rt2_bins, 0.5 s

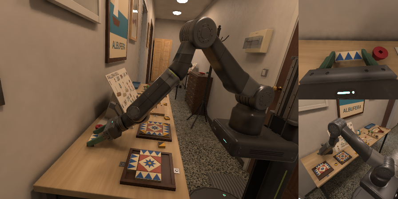R 781 150 21, 84 8 -53, 9 -100 0, 79. Camera 560 724 389, 0 -96 -29, -100 -3 9

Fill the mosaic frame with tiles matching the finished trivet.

0 98 139 184 138 118 122 95
